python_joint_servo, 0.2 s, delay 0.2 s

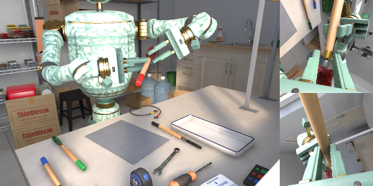R joints 63 5 -42 63 135 -59 44, 605 105 340, 9 99 6, -21 7 -98, 15. L joints 104 43 -97 71 -51 85 -13, 568 148 357, -11 -86 -49, -1 -49 87, 24. Torso joints 303. Base. Camera 1294 -78 462, -93 22 -31, 24 97 -2
right.servo_j([1.108, 0.088, -0.731, 1.091, 2.363, -1.038, 0.766])
right.gripper.move(0.015)
left.servo_j([1.819, 0.751, -1.687, 1.232, -0.882, 1.492, -0.228])
left.gripper.move(0.024)
torso.move(0.303)
base.move(0.000, 0.000, 0.000)

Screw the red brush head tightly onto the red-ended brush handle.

right.servo_j([1.106, 0.087, -0.729, 1.089, 2.365, -1.041, 0.763])
right.gripper.move(0.000)
left.servo_j([1.329, 0.806, -1.415, 1.259, -0.234, 1.386, -0.392])
